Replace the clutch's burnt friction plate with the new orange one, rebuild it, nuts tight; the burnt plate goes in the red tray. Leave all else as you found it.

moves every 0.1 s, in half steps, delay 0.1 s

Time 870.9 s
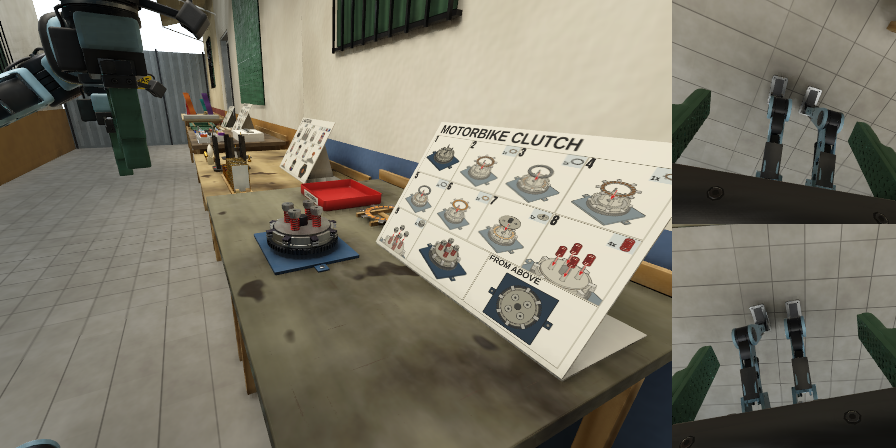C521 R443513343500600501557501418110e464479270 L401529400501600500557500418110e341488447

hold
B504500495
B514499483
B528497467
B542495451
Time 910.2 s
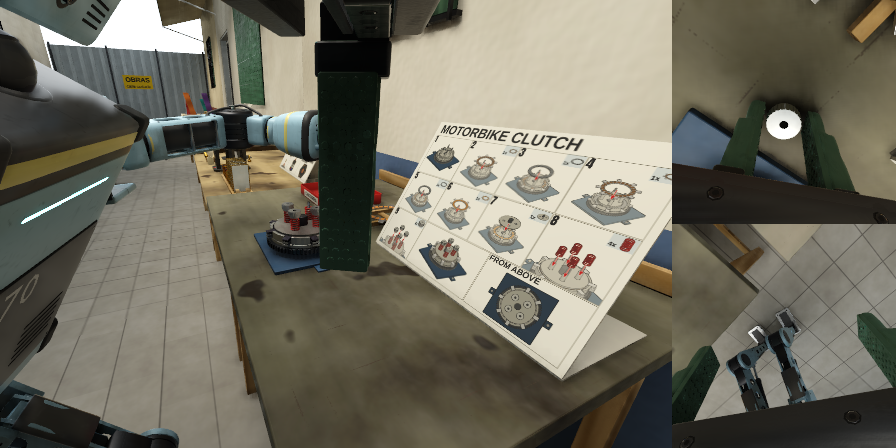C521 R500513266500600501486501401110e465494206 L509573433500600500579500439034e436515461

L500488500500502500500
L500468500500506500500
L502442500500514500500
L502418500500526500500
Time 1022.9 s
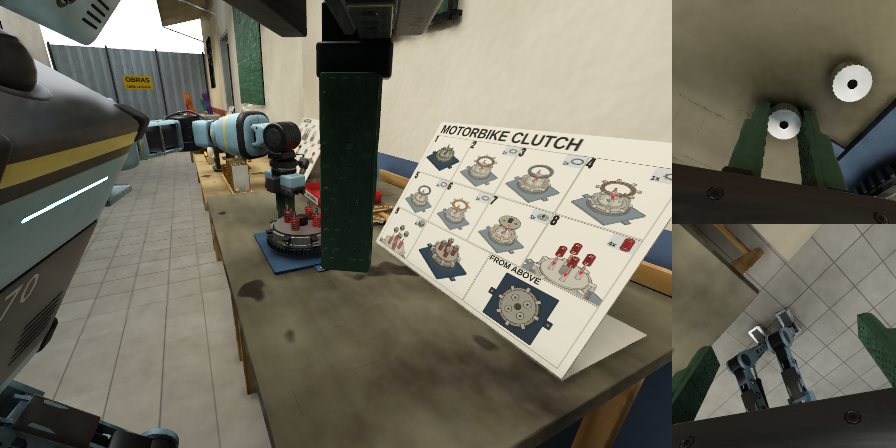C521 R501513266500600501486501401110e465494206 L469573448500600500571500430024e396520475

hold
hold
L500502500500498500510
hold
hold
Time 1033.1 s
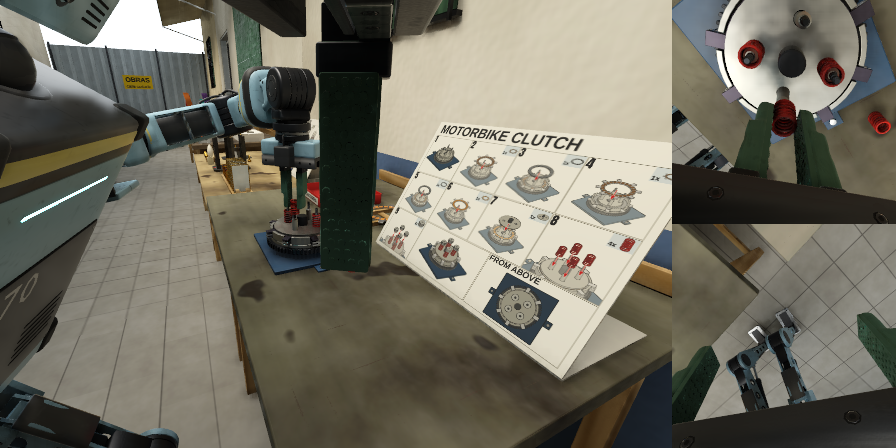C521 R501513266500600501486501401110e465494206 L481546402500600500594500466018e434506462

L559476448
L572492437
L578500432
L579502430
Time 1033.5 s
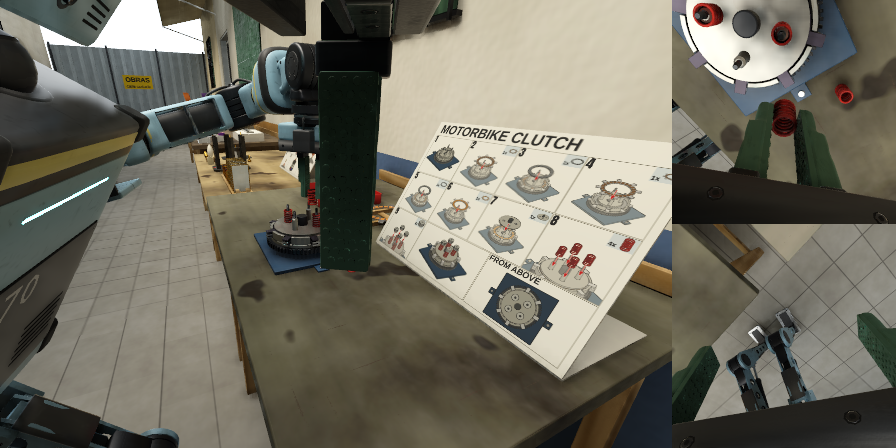C521 R501513266500600501486501401110e465494206 L493540392499600500594501465018e446502451

L579506430
L576516434e551496423
L559544450
L541574466
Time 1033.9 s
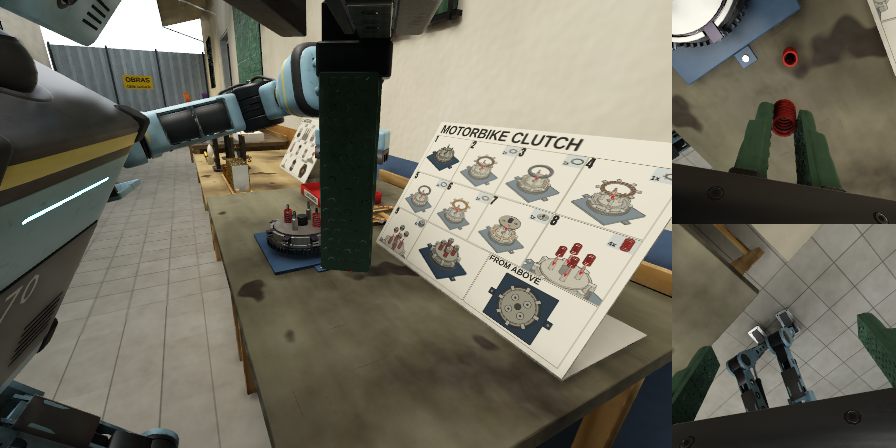C521 R501513266500600501486501401110e465494206 L509541377499600500594501465018e459501434

L520596484
L508598495
L500586500
L498568500e501532506
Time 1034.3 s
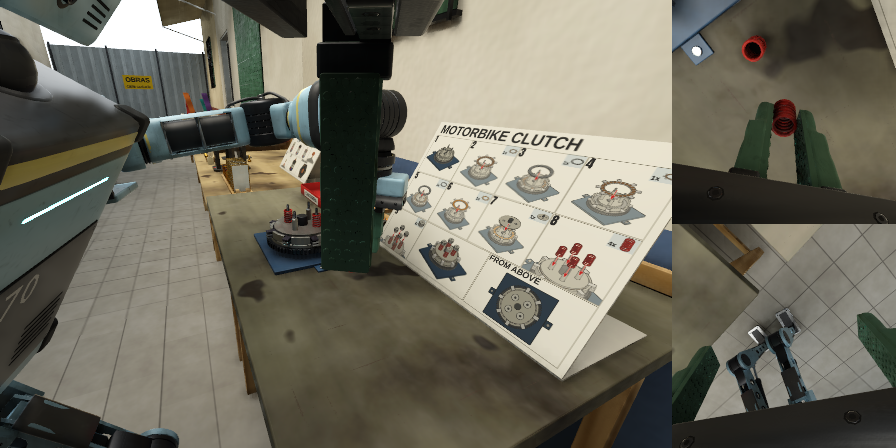C521 R501513266500600501486501401110e465494206 L515559373500600500594500466018e463510430

L500544500e500516502
L500526500
L500510500
hold
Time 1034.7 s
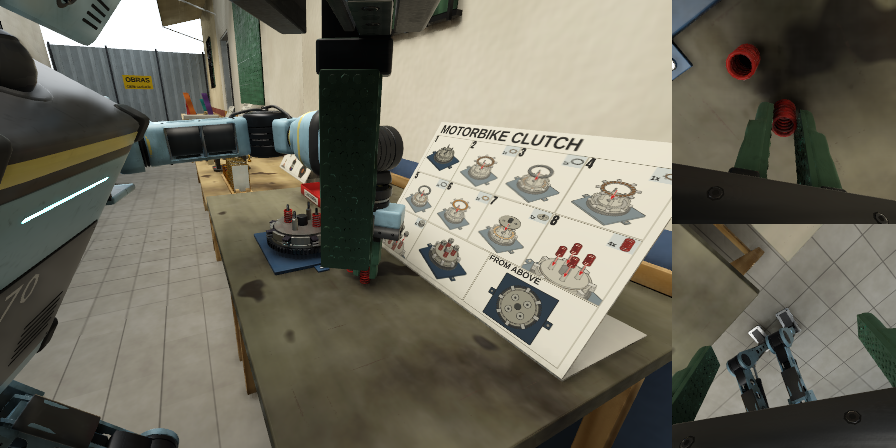C521 R501513266501600501486501401110e465493206 L515569373500600500594500466018e463515431

hold
L500502502500500500513
hold
hold
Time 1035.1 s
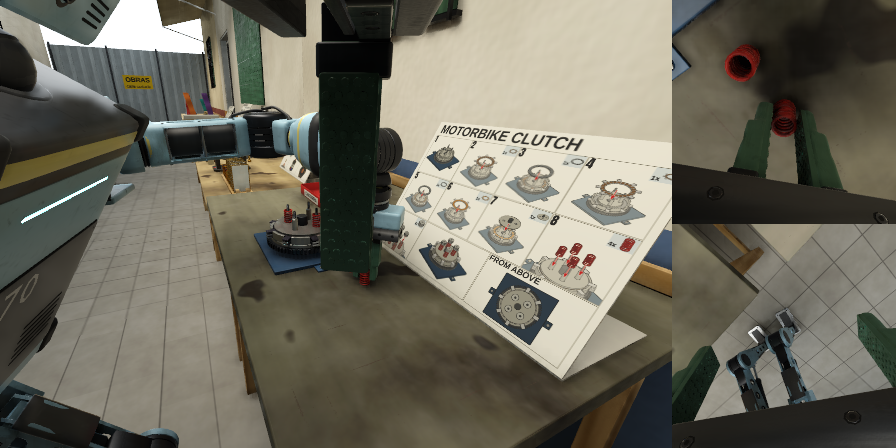C521 R501513266500600501486501401110e465494206 L515570373500600500594500466027e463515431

hold
L500496498
L500480500500504500500
L500458500500508500500
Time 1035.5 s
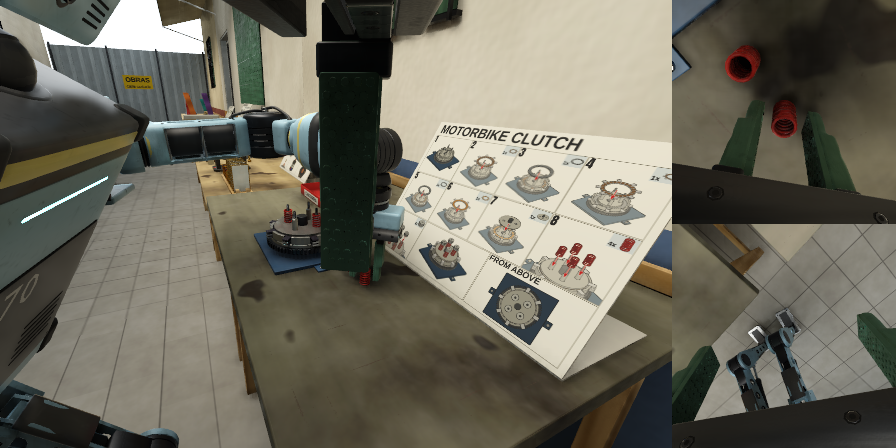C521 R501513266500600501486501401110e465494206 L515569373500600500594500465031e463515431

L500432500500518500500
L498414502500526500500
Re500500500 L488412521500530500500e487454513
L472424543500532502500e473458535
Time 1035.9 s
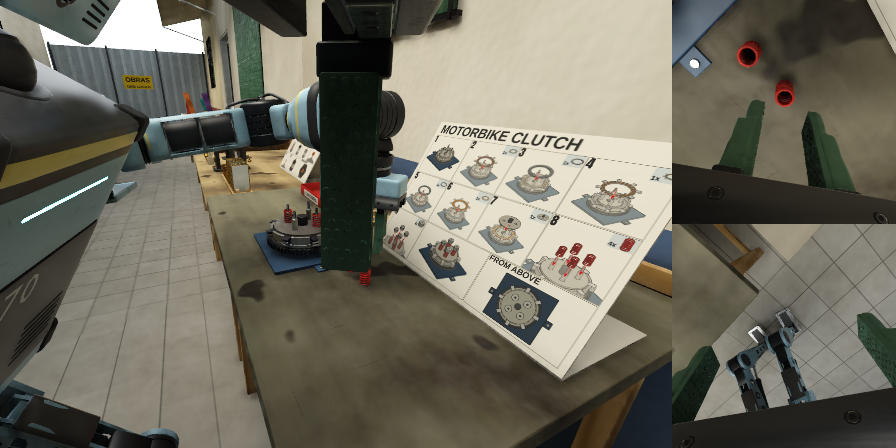C521 R501513266500600501486501401110e465494206 L514554373500600500588500452031e463510431

L456452565500532502500
L448480580500530500500
L444496586500530500500
L442500586500532502500
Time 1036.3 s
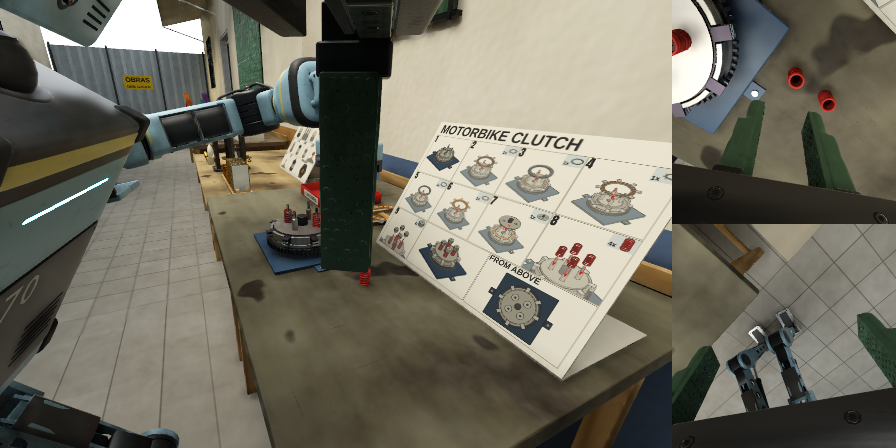C521 R501513266500600501486501401110e465494206 L505545388501600500574500433031e455505442

L448502580500532502500
L453502571500530502500e439504556
L465504552500530500500e452504541
L477504534500536500500
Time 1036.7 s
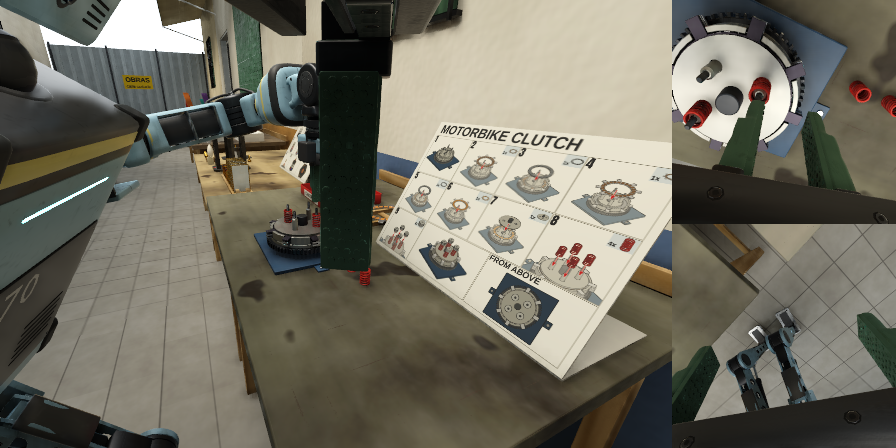C521 R501513266501600501486501401110e465494206 L494546404500600500556500417031e441507456

L490504517500564502500
L497500506500594502500
L500502500500610502500e502506500
L500500500500606500500
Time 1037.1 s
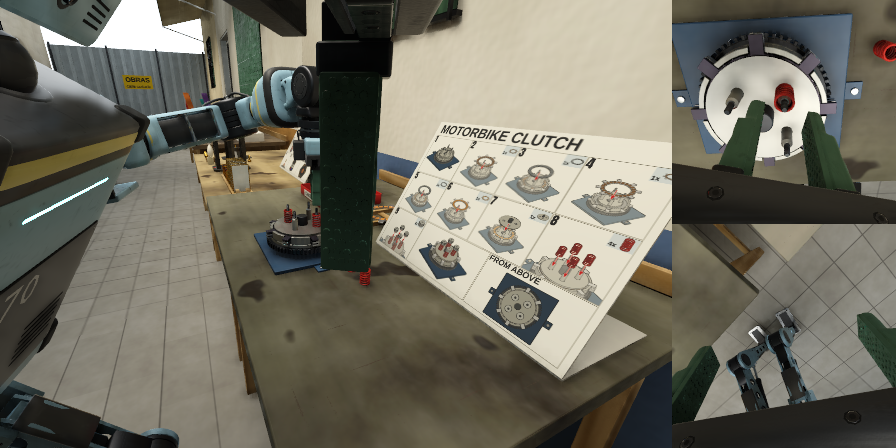C521 R501513266500600501486501401110e465494206 L492546408500600500505500400031e437509460

L500500500500566500500
hold
L502500500500504500500
hold
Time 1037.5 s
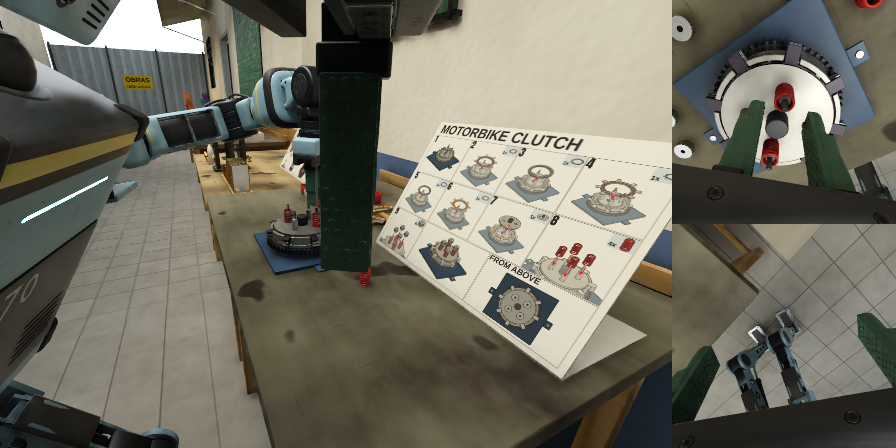C521 R501513266500600501486501401110e465494206 L492546408500600500466500406031e437510460

hold
L498524498
L498544498
L498548500
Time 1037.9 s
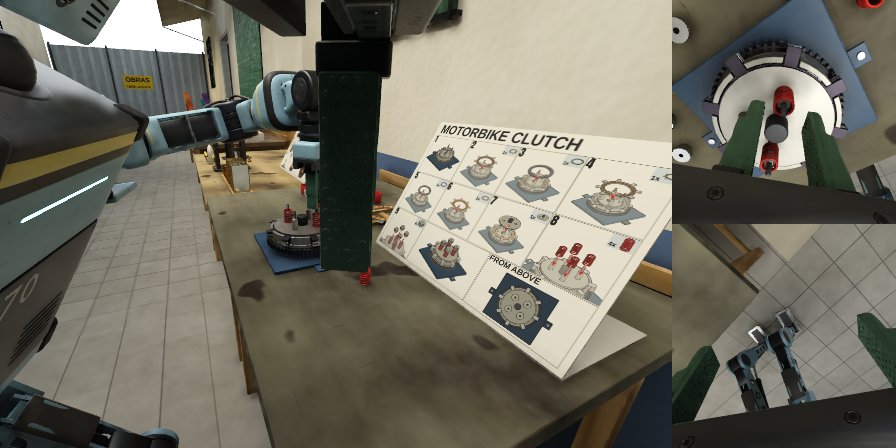C521 R501513266500600501486501401110e465494206 L492550407500600500465500406031e437511460

L500536500
L500520500
L500508500
hold
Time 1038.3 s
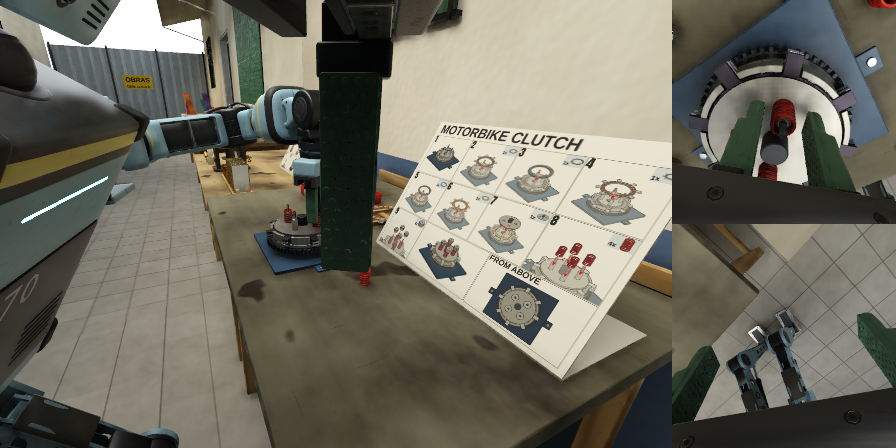C521 R501513266500600501486501401110e465494206 L492556407500600500465500406031e437515461

hold
L500500500500500500476
hold
hold
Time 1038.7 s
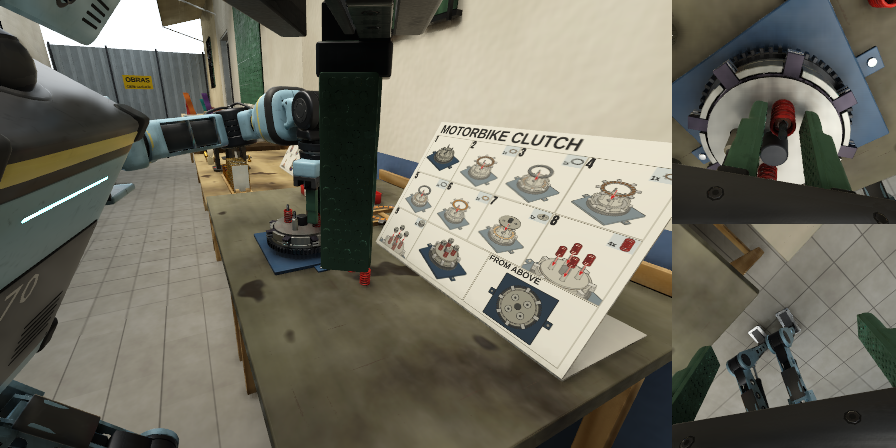C521 R501513266500600501486501401110e465494206 L492556407500600500465500406020e437515461

hold
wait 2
L500480500
L500460500e500474498
L500444500
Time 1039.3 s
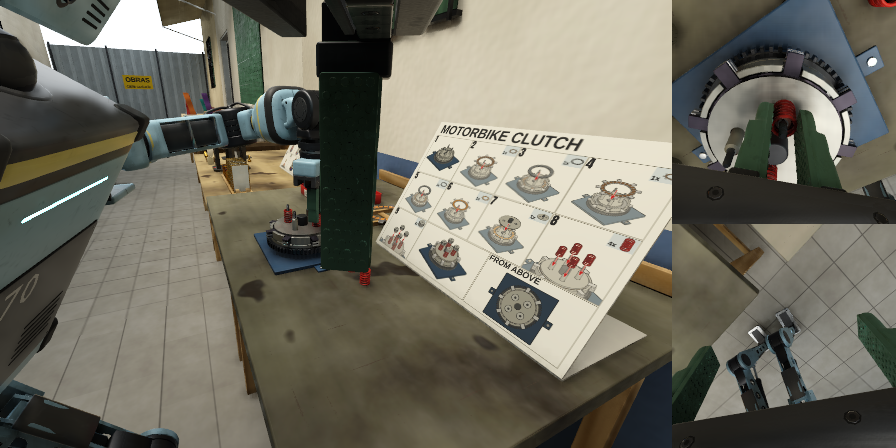C521 R501513266500600501486501401110e465494206 L492555407500600500465500406018e437514460

L504440496
L516446482
L532456463e537466464
L549474443e549462449
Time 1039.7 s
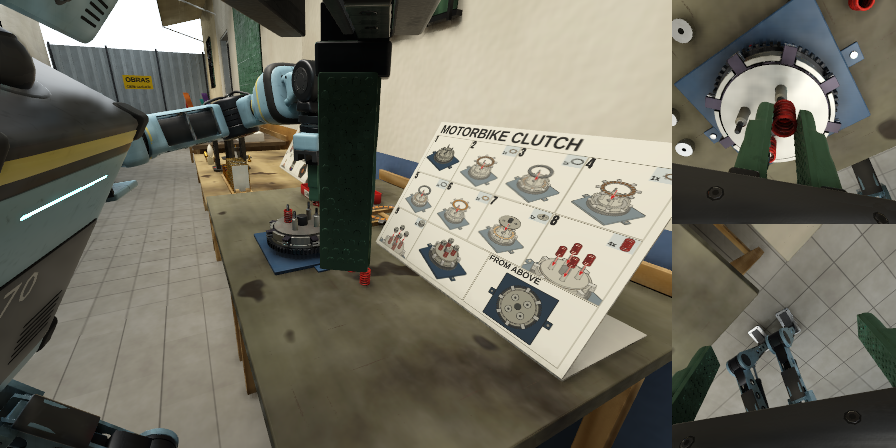C521 R500513266500600501486501401110e465493206 L493543406500600500465500406018e439508458

L559490428e558468436
L565500423
L567502423
L565502423
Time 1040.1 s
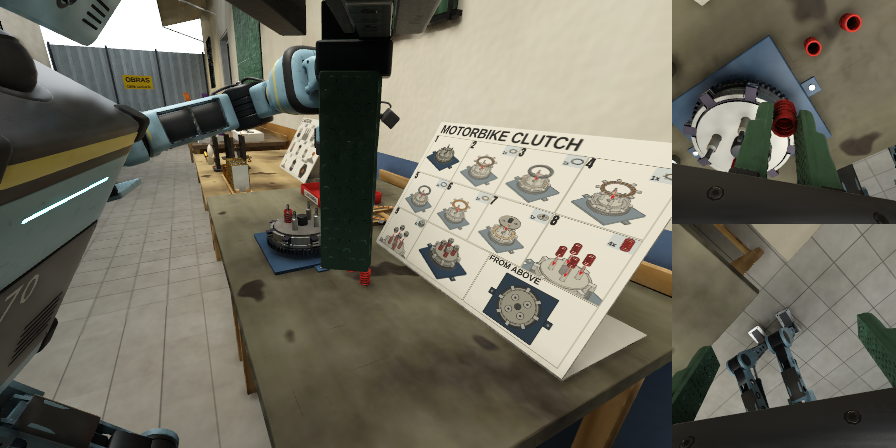C521 R501513266501600501486501401110e465494206 L505539392499600500465500406018e451501445

L564502421
L565508423
L561522428e538500414
L547550447
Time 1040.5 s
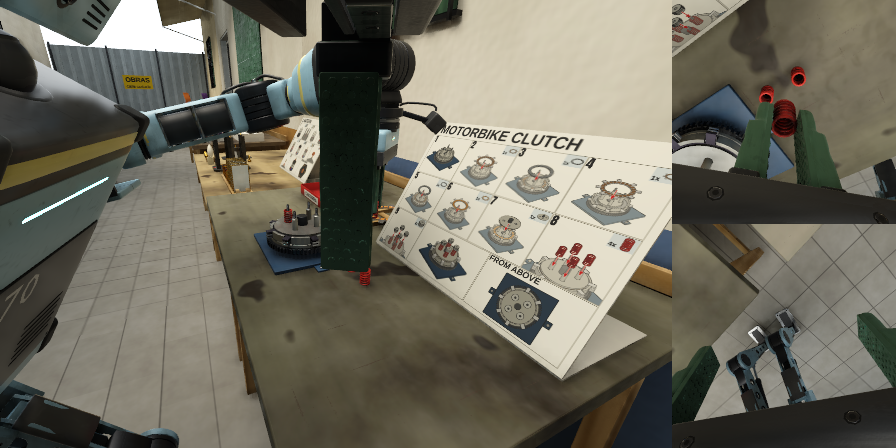C521 R501513266500600500486501401110e465494206 L519540375499600500465500406018e463501426

L529576467
L513594487
L504596496
L500582500
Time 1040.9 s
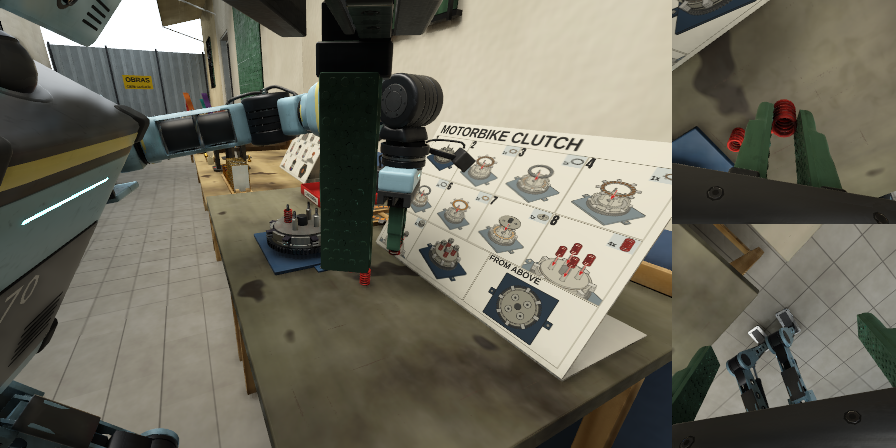C521 R501513266500600501486501401110e465494206 L526555367499600500465500406018e468508417

L500564500
L500542500e498516504
L500524500
hold
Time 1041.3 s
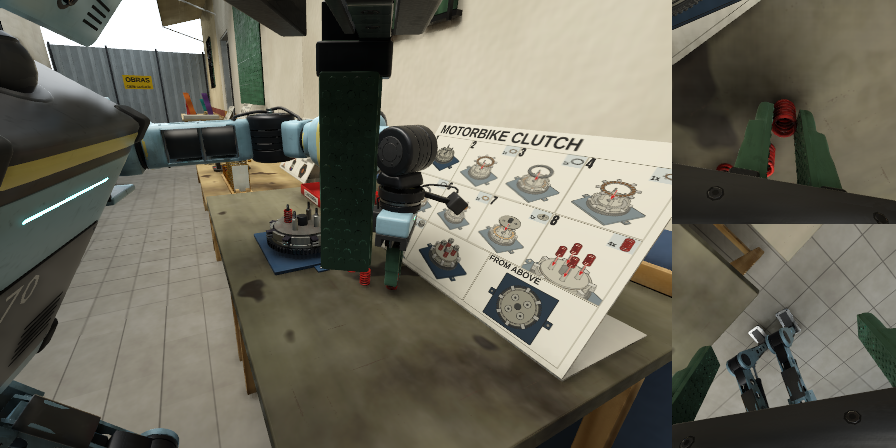C521 R501513266500600501486501401110e465494206 L526569367500600500465500406018e468515419

hold
L500502500
hold
L500502500500500500513
hold
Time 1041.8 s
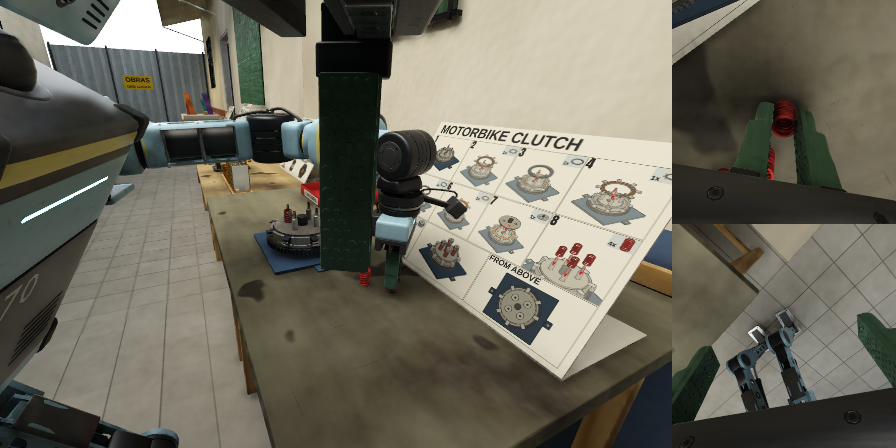C521 R501513266500600501486501401110e465494206 L526570367500600500465500406018e468516419

hold
hold
L500496500
L500476500
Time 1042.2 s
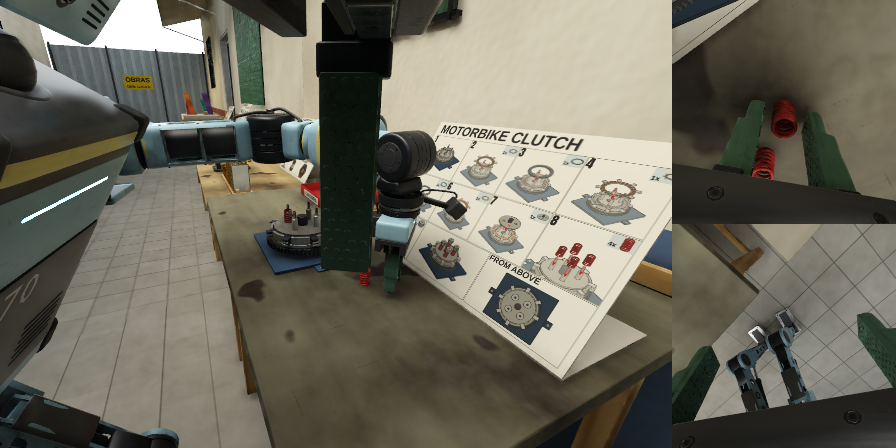C521 R501513266500600501486501401110e465494206 L526570367500600500465500406031e468516419

L500454500
L500428502
L494410505
Re500500500 L478412520e484450524
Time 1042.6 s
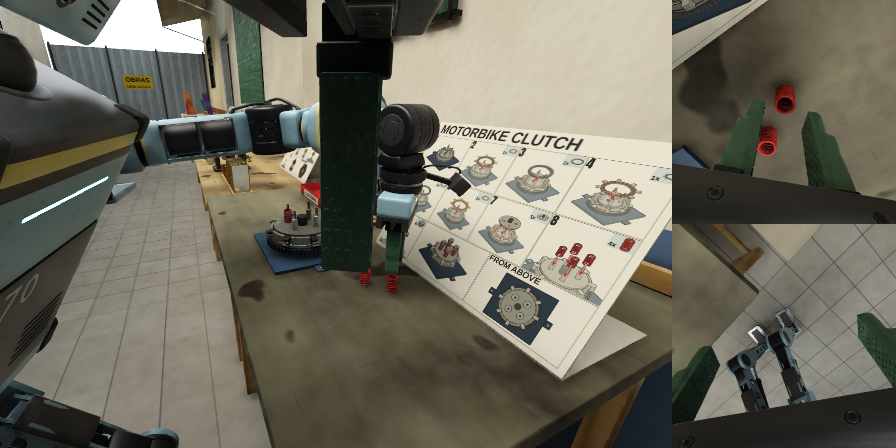C521 R501513266500600501486501401110e465494206 L526558367500600500465500406031e468512418

L458428540
L438456560
L425484570
L421498574
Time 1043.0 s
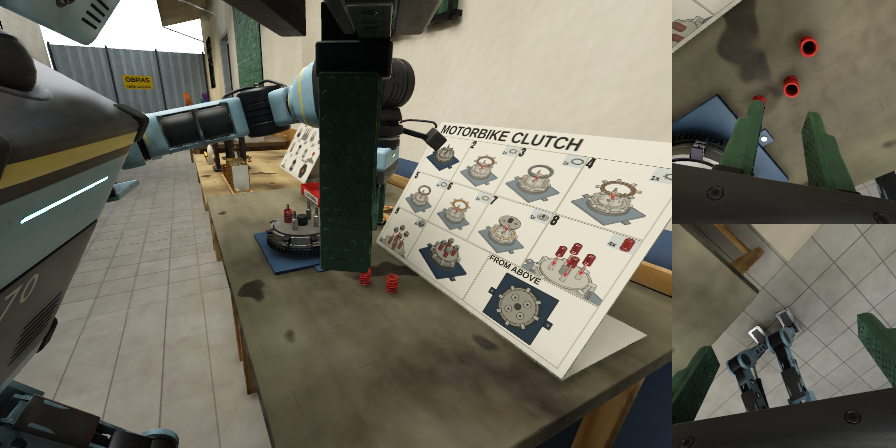C521 R501513266500600501486501401110e465494206 L515546376500600500465500406031e463504428

L421502574e442504586
L419502574e432500585
L419500574
L421500572
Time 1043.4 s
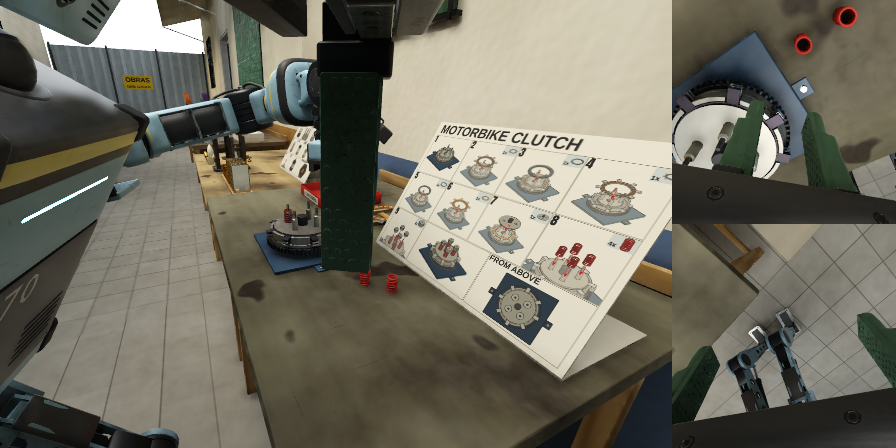C521 R501513266500600501486501401110e465494206 L498545392501600500465501406031e450504448

L421502572
L427502570
L434502563
L448504547
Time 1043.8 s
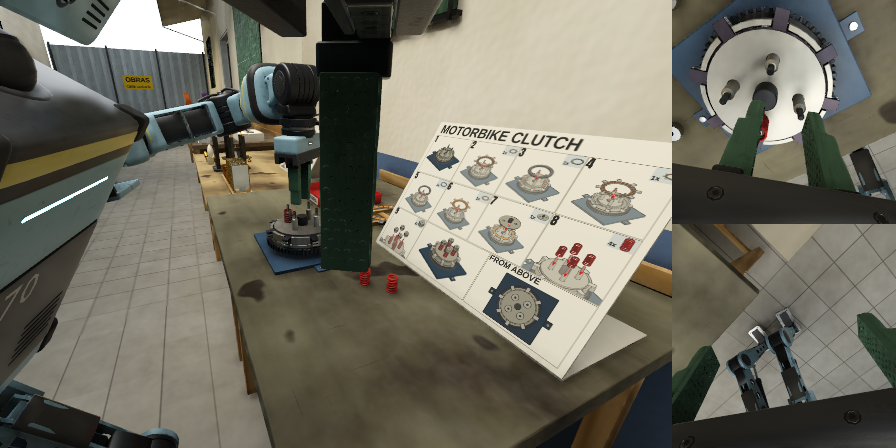C521 R501513266500600501486501401110e465494206 L482545407501600500465501406031e433507462

L467506531
L483504516
L494502505
hold
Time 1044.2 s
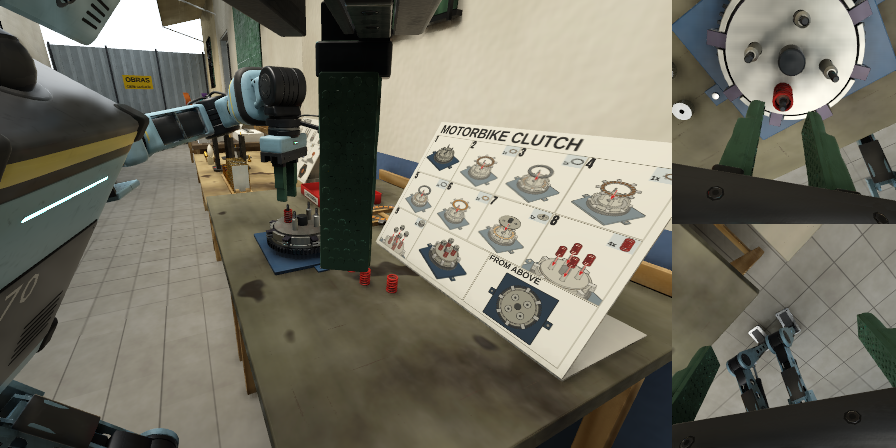C521 R501513266500600501486501401110e465494206 L476546413500600500465500406031e423509468

hold
L502524500
L502546502
L500548502e490514505
L500536502
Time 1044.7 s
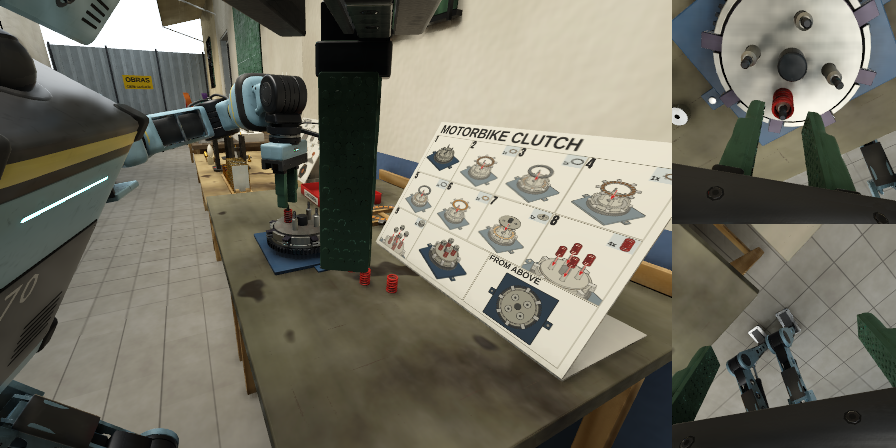C521 R501513266500600501486501401110e465494206 L476551413500600500465500406031e423511468

L500520500
hold
hold
L500500500498500500476
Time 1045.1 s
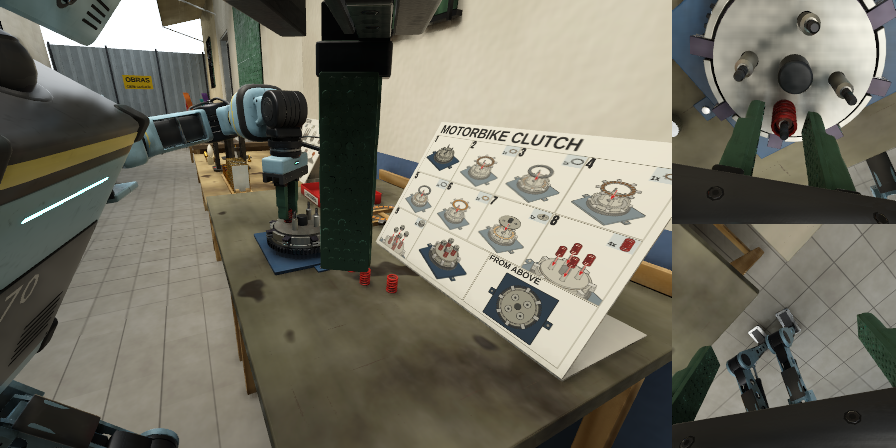C521 R501513266500600501486501401110e465494206 L476556413500600501465500406031e422512468

hold
hold
hold
hold
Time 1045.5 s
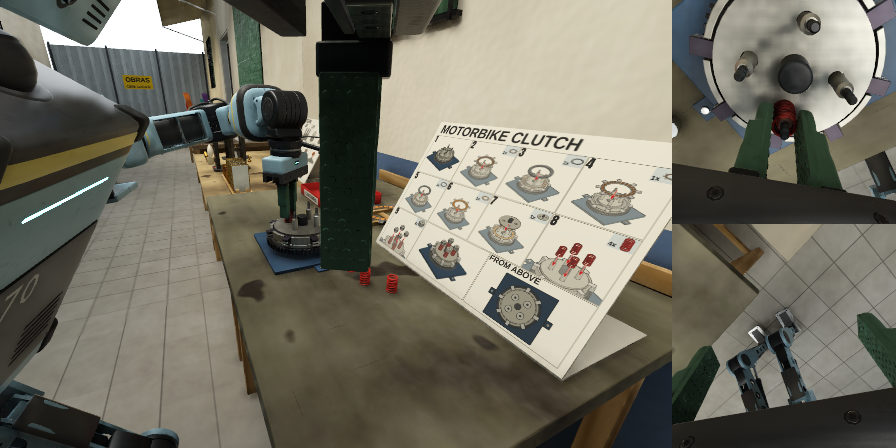C521 R501513266500600501486501401110e465494206 L476556413500600500465500406018e422512469

hold
L500482500
L500460500
L500444500
L502442496
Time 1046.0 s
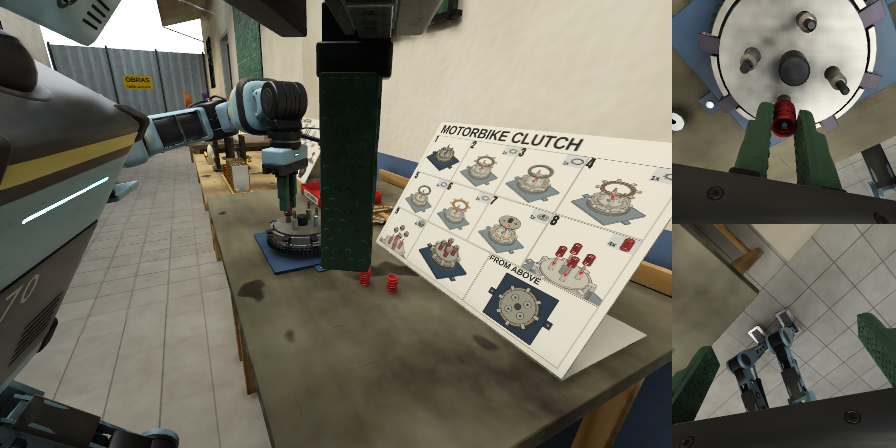C521 R501513266500600501486501401110e465494206 L476551414500600500465500406018e422511468

L516446478
L532456459
L546474437502500500500e570470453
L557490422e577474444
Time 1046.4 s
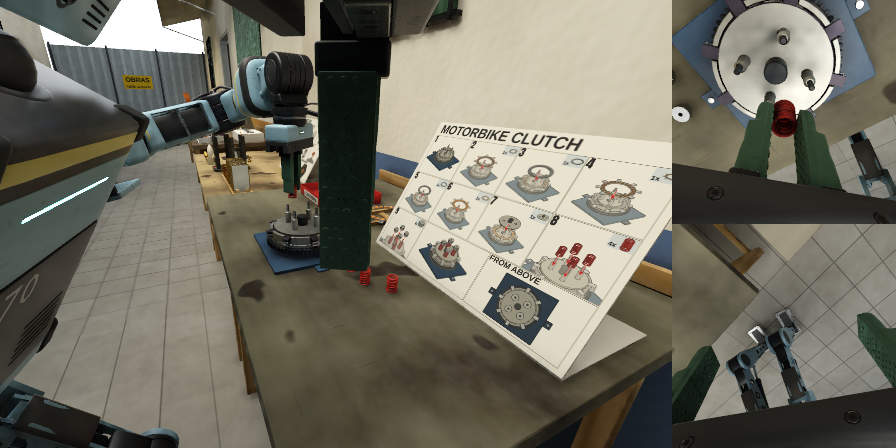C521 R501513266500600501486501401110e465494206 L480540407500600500465500406018e428506465

L562500415e580482436
L562502415
L560500418
L562500417
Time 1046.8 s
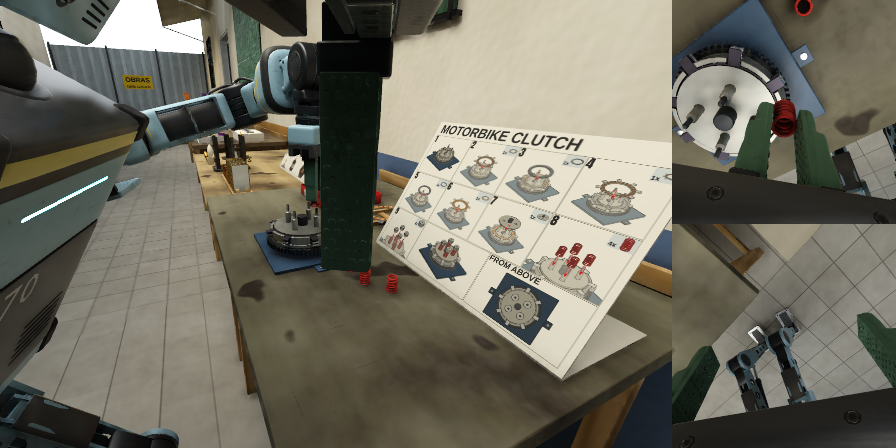C521 R501513266500600500486501401110e465493206 L493540389499600500465500406018e445502451

L562500415
L562502415e554488414
L560506418
L559516422
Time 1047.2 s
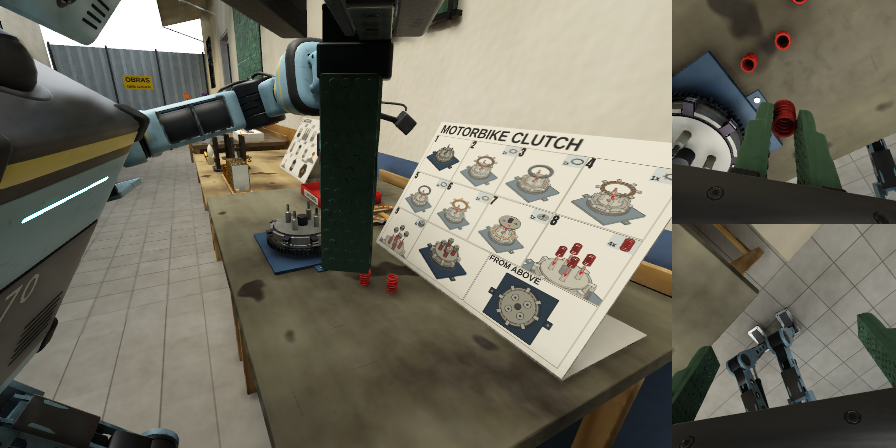C521 R501513266500600500486501401110e465494206 L507540371499600500465500406018e459500434

L546544437
L532574459
L516594482e513546487
L506598495e505544506
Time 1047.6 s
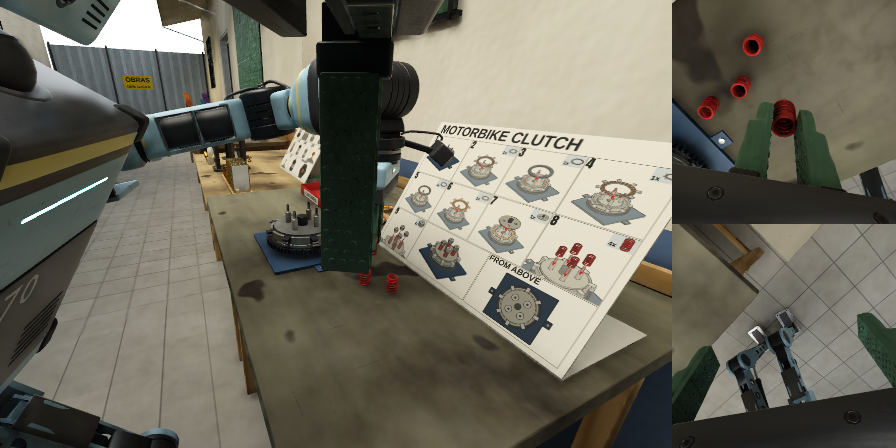C521 R501513266500600501486501401110e465494206 L516551359499600500465500406018e467504420

L500584500
L498566500
L500544500
L500526502
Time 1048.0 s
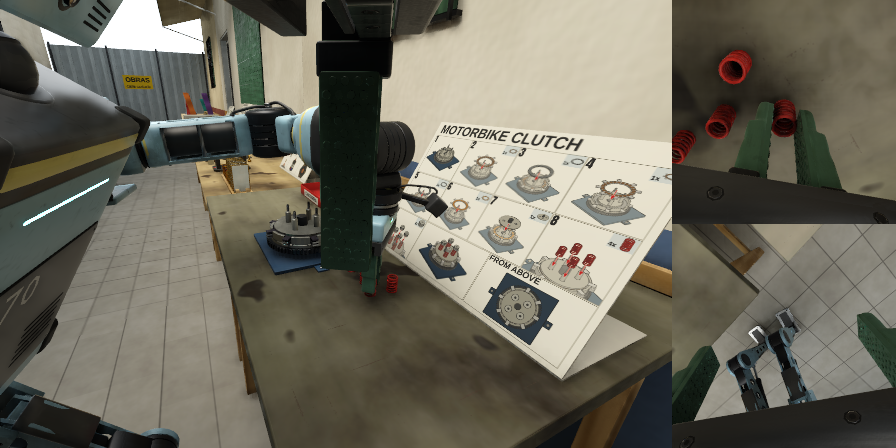C521 R501513266500600501486501401110e465494206 L516568359500600500465500406018e468513420

L500512502
hold
hold
L500502500500500500513
hold
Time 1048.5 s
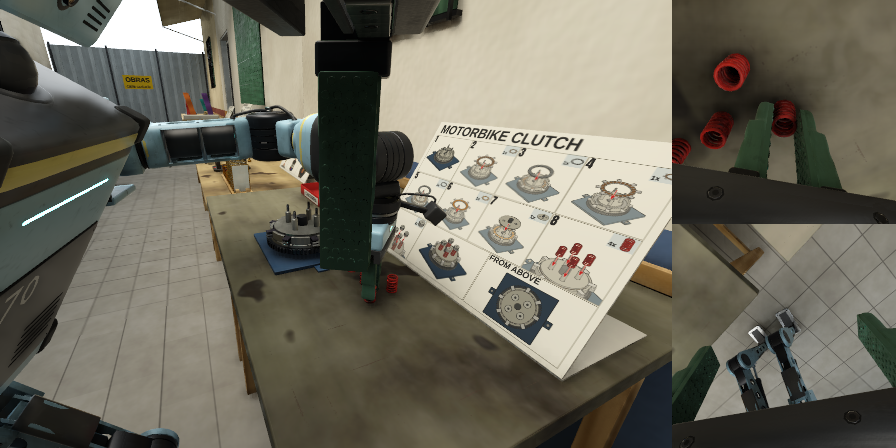C521 R500513266500600501486501401110e465494206 L516570359500600500465500406018e468515420

hold
hold
L498496500
L500480500500502500500
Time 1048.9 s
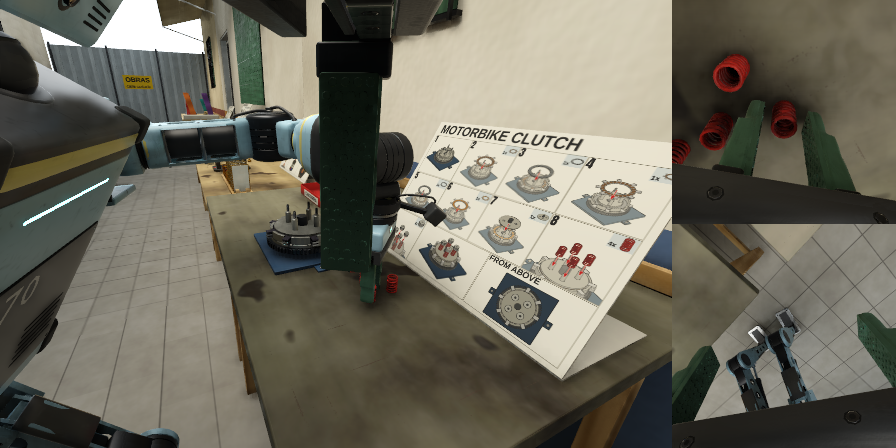C521 R501513266500600501486501401110e465494206 L516570359500600500465500406031e468515421

L500460500500506500504
L500436500500514500500
L498420502500522500500e496452498
L490414517500524500500e491452509
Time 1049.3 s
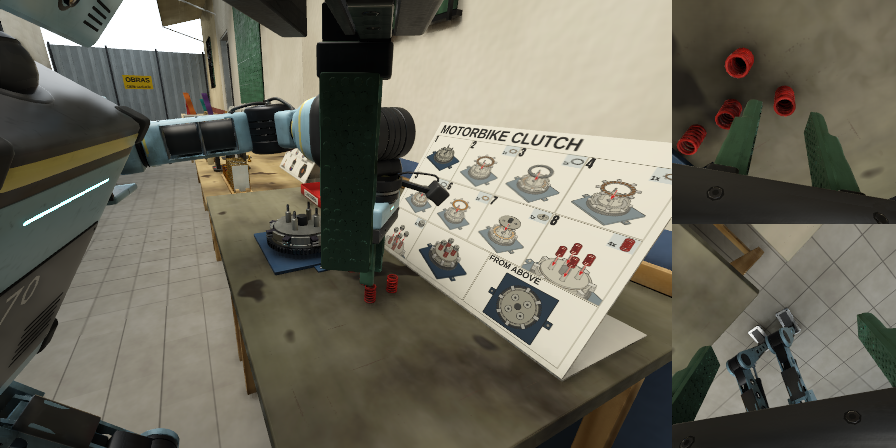C521 R501513266500600501486501401110e465494206 L516560359500600500458500409035e467511420

L478422536500524500500e483462530
L464450560500526500500e472476557
L453478575500526502500
L448492584500526502500
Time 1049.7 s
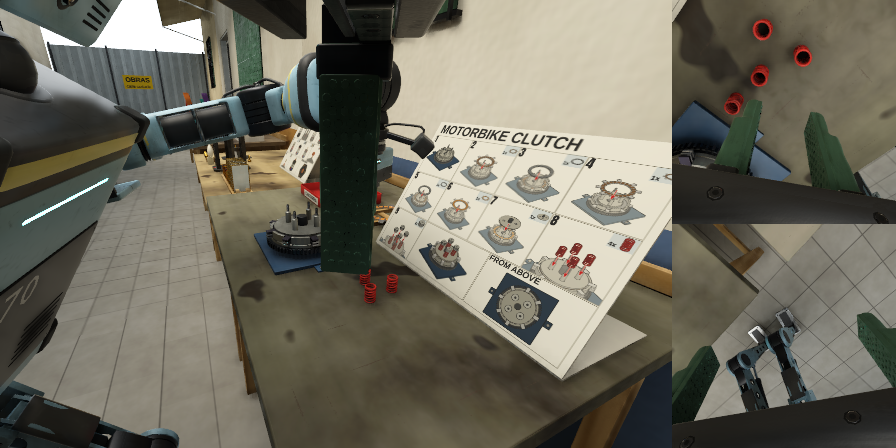C521 R501513266500600501486501401110e465494206 L510546369501600500442500419035e463503427

L446498586500526502500
L448502586500524500500
L448502586500524500500
L446500586500526502500e437506569
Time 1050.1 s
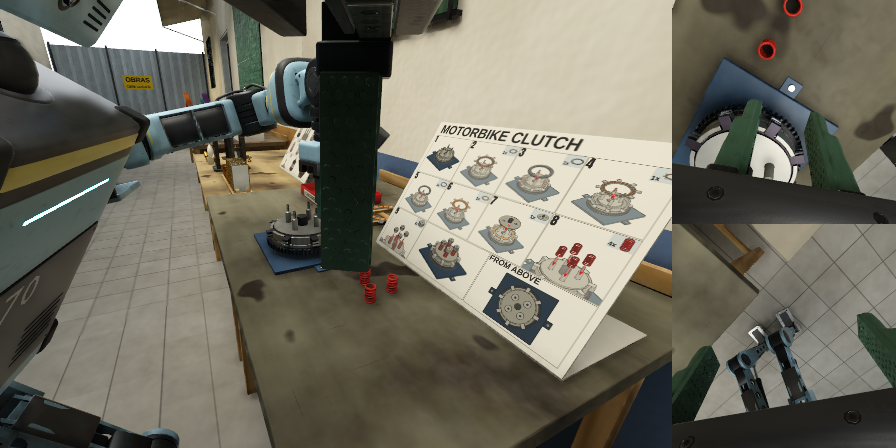C521 R501513266500600501486501401110e465494206 L499546387501600500428501431035e452505445

L448500584500526502500e430502565
L453500575500524502500e433506557
L458502566500524502500
L469502549500526500500
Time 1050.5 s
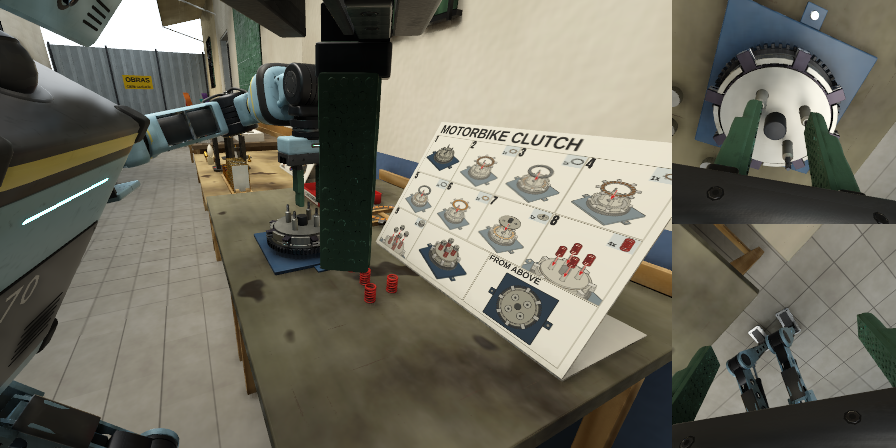C521 R500513266500600501486501401110e465494206 L488546404500600500416500446035e438507459

L479506534500524500500
L490504517500514502500
hold
hold
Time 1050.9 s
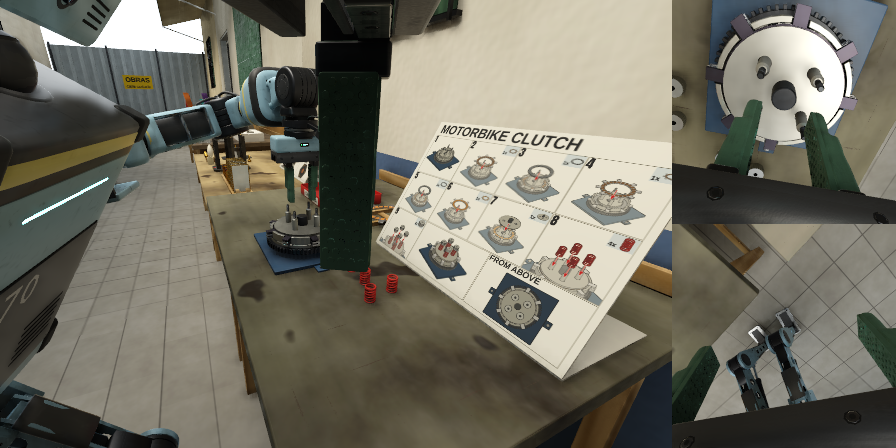C521 R500513266500600501486501401110e465494206 L484546411500600500409500458035e430509464

hold
L500516500
L500534500
L500546500
